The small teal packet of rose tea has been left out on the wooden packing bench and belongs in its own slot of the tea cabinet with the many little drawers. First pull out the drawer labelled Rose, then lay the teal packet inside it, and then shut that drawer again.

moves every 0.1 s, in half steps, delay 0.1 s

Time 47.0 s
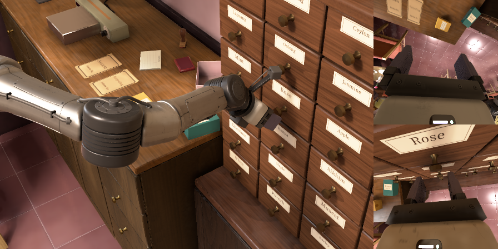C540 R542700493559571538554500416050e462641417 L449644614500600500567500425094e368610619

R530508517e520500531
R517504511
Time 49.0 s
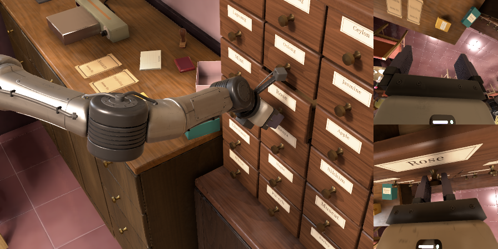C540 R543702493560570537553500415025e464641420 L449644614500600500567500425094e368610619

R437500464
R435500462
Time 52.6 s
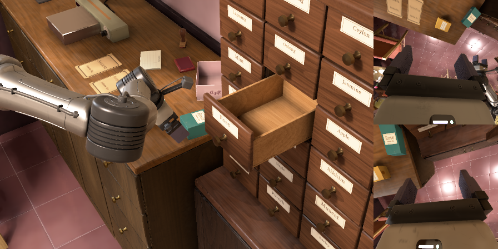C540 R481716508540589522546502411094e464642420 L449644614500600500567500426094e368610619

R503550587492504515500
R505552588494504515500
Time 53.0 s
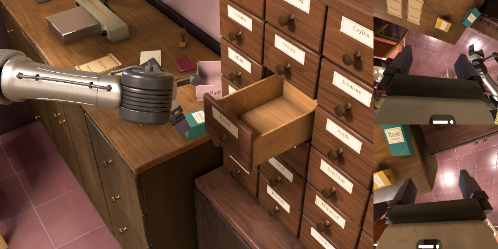C540 R482726525531594516543501410094e475645446 L449644614500600500567500426094e368610619

R507552586494502513500
R507552586494504515500
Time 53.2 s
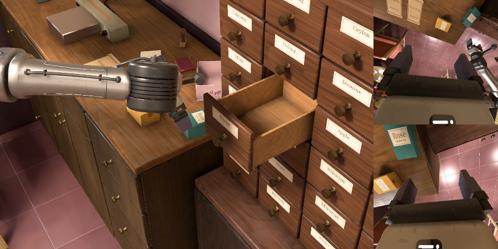C540 R483732535526596513541501409094e477648458 L449644614500600500567500426094e368610619

R507550586494504513500
R506548582494504513500
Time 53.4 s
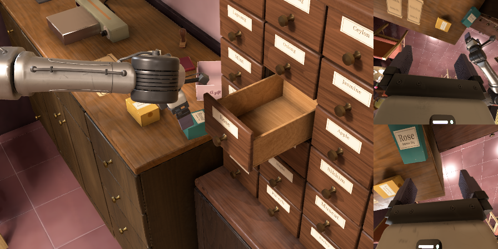C540 R484739547519598509539501408094e477651470 L449644614500600500567500426094e368610619

R505544572494502511500
R506534557495502509500
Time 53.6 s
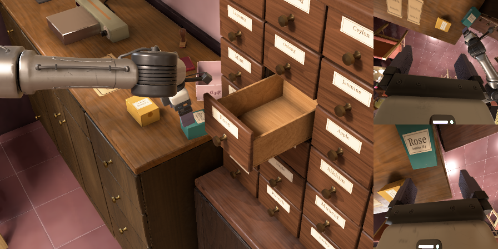C540 R484745556514599506538501408094e476656480 L449644614500600500567500426094e368610619

R505522537497502506500
R503512519
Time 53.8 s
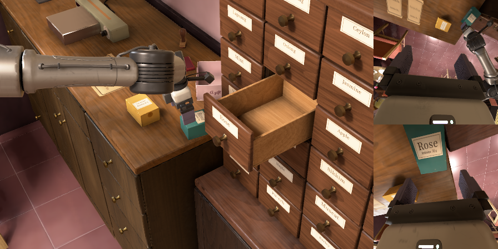C540 R485748562511599504537500407094e474659489 L449644614500600500567500426094e368610619

R501506508500500502500
R501504504
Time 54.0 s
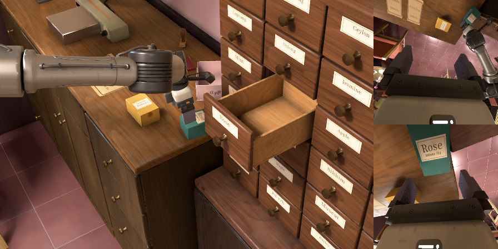C540 R485749563510599504537500407094e473661491 L449644614500600500567500426094e368610619

hold
hold
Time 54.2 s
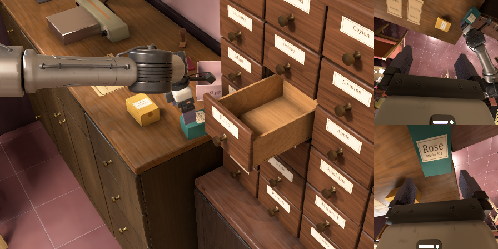C540 R485749564509599504537500407094e472661492 L449644614500600500567500425094e368610619

R500500500
hold
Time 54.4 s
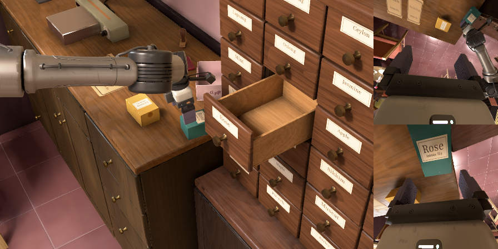C540 R485749564509599504537500407094e472662492 L449644614500600500567500425094e368610619

R502502502500500500497
R508510503
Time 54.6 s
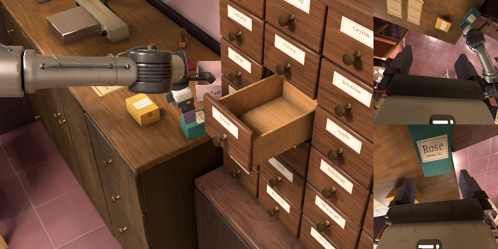C540 R485750564509599504537500407094e472662492 L449644614500600500567500426094e368610619

R516520504
R525534506
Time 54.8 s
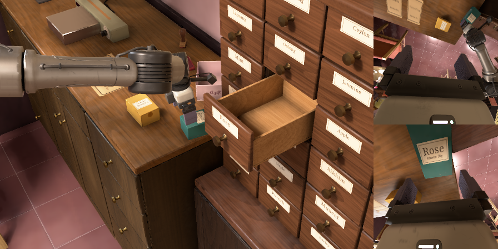C540 R486751564509599504537500407092e472662493 L449644614500600500567500426094e368610619

R531544507500500500497
R525542506
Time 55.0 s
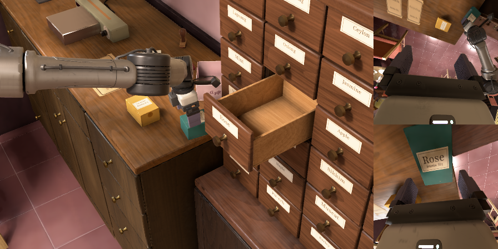C540 R489754565509599504537500407091e471665495 L449644614500600500567500426094e368610619

R518536505500500498497
R510530503
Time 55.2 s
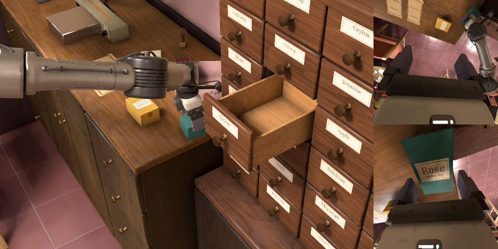C540 R492760565509600504537500407085e469669497 L449644614500600500567500426094e368610619

R506526501500500500497
R504514501
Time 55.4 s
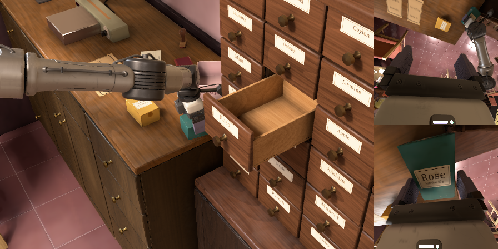C540 R493763566510599504537500407082e467671499 L449644614500600500567500426094e368610619

R502506500500500500497
R500500500
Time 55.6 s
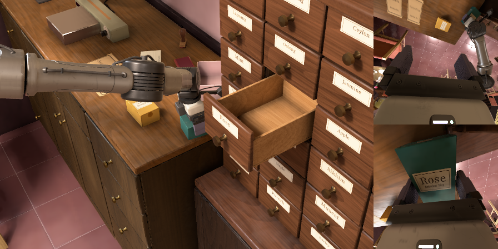C540 R493764566509599504537500407079e466673500 L449644614500600500567500426094e368610619

R500500500500500498497
hold
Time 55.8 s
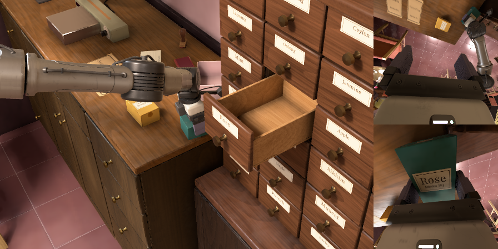C540 R493764566509599504537500407076e466673500 L449644614500600500567500425094e368610619

R500500500500500500497
hold
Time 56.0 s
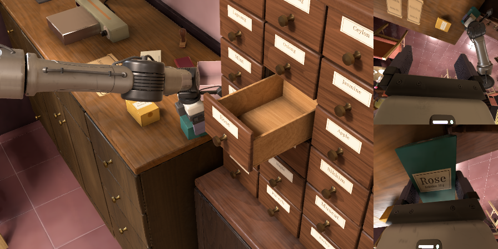C540 R493764566510599504537500407073e466673500 L449644614500600500567500426094e368610619

R500500500500500500497
hold
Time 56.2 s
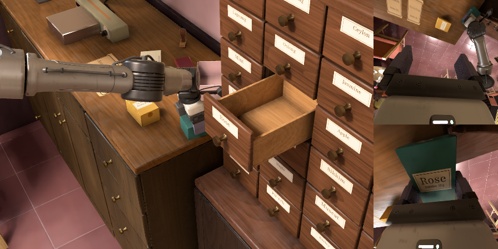C540 R493764566510599504537500407073e466673500 L449644614500600500567500426094e368610619

R500500500500500500497
hold
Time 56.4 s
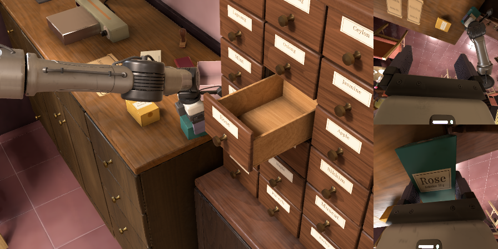C540 R493764566510599504537500407070e466673500 L449644614500600500567500426094e368610619

hold
hold
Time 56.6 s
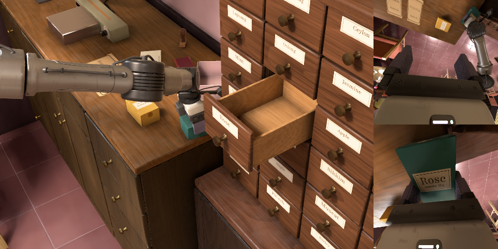C540 R493764566510599504537500407069e466673500 L449644614500600500567500426094e368610619

R496482497
R491462495e519464485
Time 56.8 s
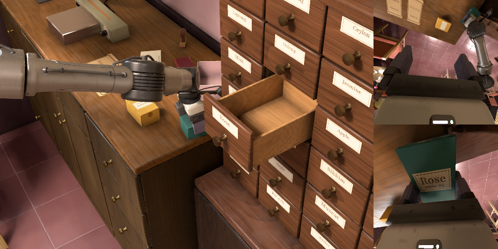C540 R493764566510599504537500407069e466673500 L449644614500600500567500426094e368610619

R488436488500498500500
R483416479
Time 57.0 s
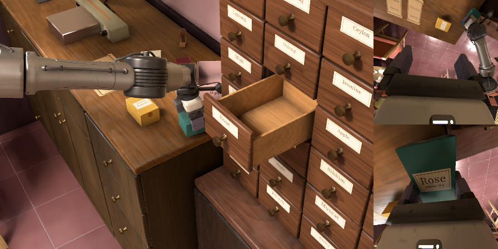C540 R492759565510599504538500407069e468669498 L449644614500600500567500425094e368610619

R486408461500496502500
R490408448500494502500
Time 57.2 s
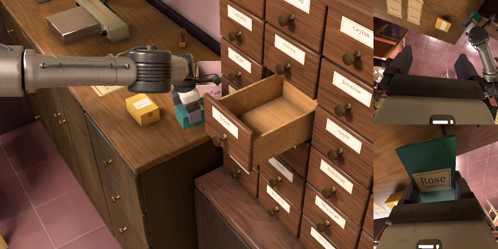C540 R490749562510599504538500408069e472662493 L449644614500600500567500426094e368610619

R495410437500494500500
R499416429498494500500
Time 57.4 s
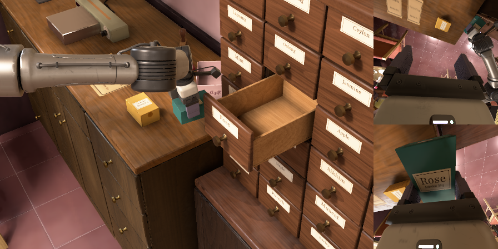C540 R489739556510599505541500409069e475655485 L449644614500600500567500425094e368610619

R503416428498494502500
R508414432500494502500
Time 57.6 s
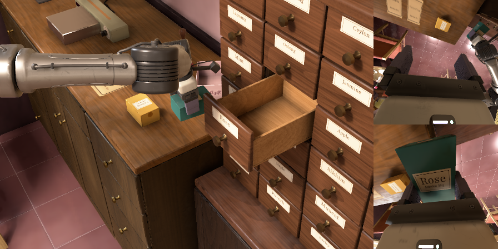C540 R489729548510599504543500410069e477649475 L449644614500600500567500425094e368610619

R515412438500494500500
R521410440500494500500e495452428 Le500502500
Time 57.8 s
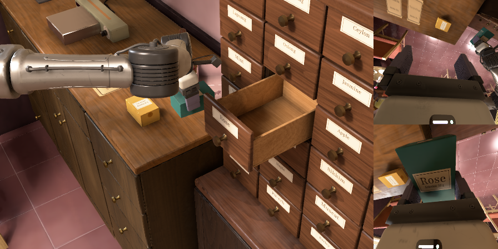C540 R490720541510599505545500411069e478644466 L449644614500600500567500426094e368610619

R528408446500494500500
R534408450498494502500
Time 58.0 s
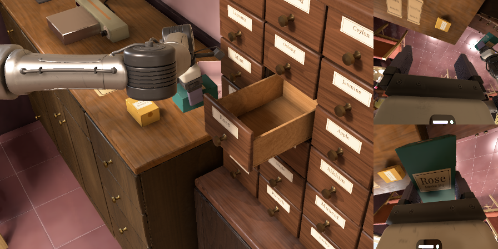C540 R492710534510599506547500412069e477638457 L449644614500600500567500425094e368610619

R535408455498494502500
R537406457500494500500
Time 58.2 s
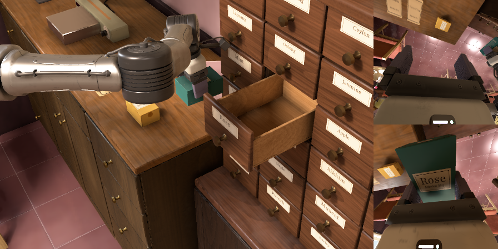C540 R496700529509599505549500413069e476634451 L449644614500600500567500425094e368610619

R537410457500494500500
R534418461500494500500
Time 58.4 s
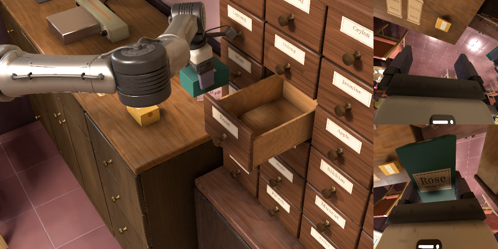C540 R500689524509599506551500414069e475632445 L449644614500600500567500426094e368610619

R525438471
R515460480498498500500e494480489
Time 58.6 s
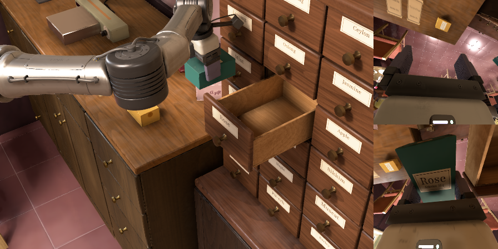C540 R504681520509599506553501415069e473629441 L449644614500600500567500426094e368610619

R507480491e497486495
hold
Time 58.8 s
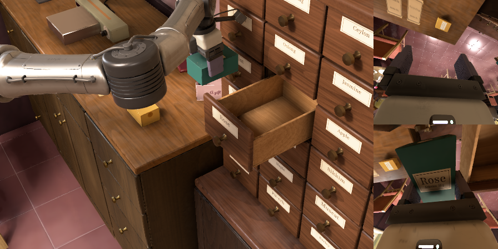C540 R505677518509599506553500415069e472627440 L449644614500600500567500426094e368610619

hold
hold
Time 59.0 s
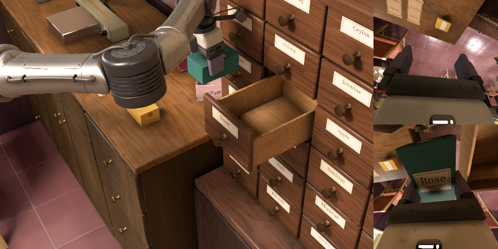C540 R505677518509599505553500415069e472627439 L449644614500600500567500426094e368610619

R510500485
R521500469
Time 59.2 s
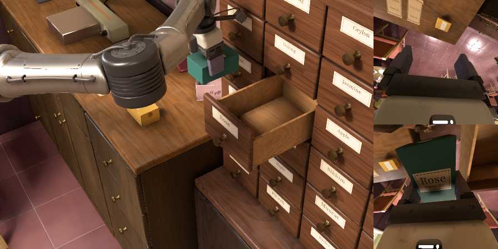C540 R505677518509599505553500415069e472627440 L449644614500600500567500426094e368610619

R536500447
R547500430
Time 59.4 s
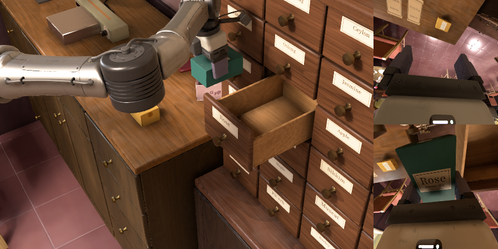C540 R508677514509599505553500415069e472628437 L449644614500600500567500426094e368610619

R555500417
R557502414
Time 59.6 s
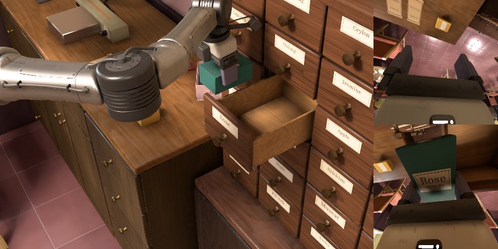C540 R514677505509599505553500415069e470629433 L449644614500600500567500426094e368610619

R557506414
R553516419
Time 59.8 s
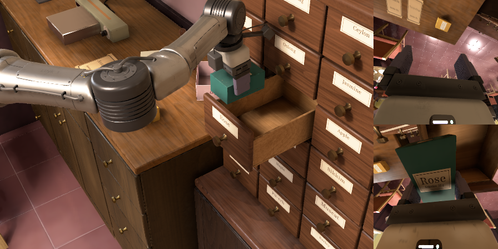C540 R520677496509599505553500415069e468631428 L449644614500600500567500426094e368610619

R541538441
R527558466e499510496
